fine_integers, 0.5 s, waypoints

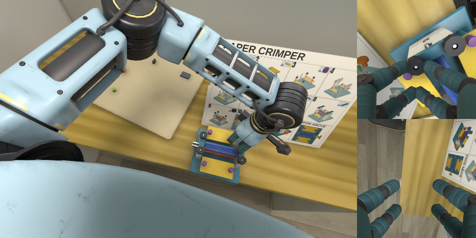R 323 -342 305, 0 0 -100, 97 24 0, 40, tips 19 -28 131, 19 28 131, -19 28 131, -19 -28 132. L 345 -96 97, 4 8 -100, -89 46 0, 15, tips 19 15 130, 19 -16 131, -19 -5 127, -19 4 128. Base. Head 19 63. Camera 112 19 597, 43 15 -89, 33 -94 0
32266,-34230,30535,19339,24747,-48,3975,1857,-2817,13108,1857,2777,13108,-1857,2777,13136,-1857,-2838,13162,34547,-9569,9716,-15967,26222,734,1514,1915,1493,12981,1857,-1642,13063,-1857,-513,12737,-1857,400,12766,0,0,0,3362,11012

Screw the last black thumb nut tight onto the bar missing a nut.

32284,-34250,30518,19339,24743,-34,3957,1857,-2821,13104,1857,2786,13103,-1857,2786,13130,-1857,-2846,13156,35397,-10455,9855,-7090,29763,388,14,1882,-1678,10967,1857,2945,9365,-1857,2996,9610,-1857,-3192,9530,4,4,-4,3359,11012
